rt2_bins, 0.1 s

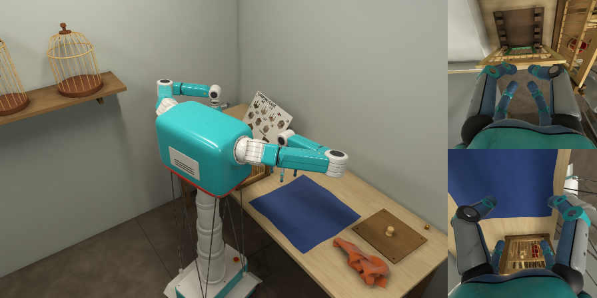R 287 -269 235, 1 -1 -100, -43 90 -1, 100, tips 0 -57 123, 56 0 123, 0 56 123, -56 0 123. L 411 310 243, 0 1 -100, 44 -90 -1, 27, tips 0 21 123, 20 0 123, 0 -20 123, -21 0 123. Base. Camera -884 -936 1353, 60 55 -59, 66 -75 -2

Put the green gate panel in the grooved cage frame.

0 128 128 128 128 128 128 53 128 128 128 128 128 128 128 128 128 128 128 128 128 129 119 128 128 133 200 128 128 128 128 128 128 128 128 128 128 128 128 128 128 128
